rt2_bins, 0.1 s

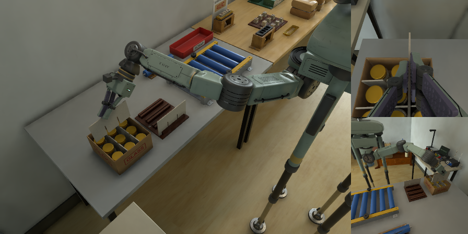R 695 576 198, 3 75 -65, 100 -5 0, 2. Base. Camera 66 881 880, 46 -49 -74, -76 -65 -4

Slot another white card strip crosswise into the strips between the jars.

0 129 129 126 128 128 130 255 128 128 128
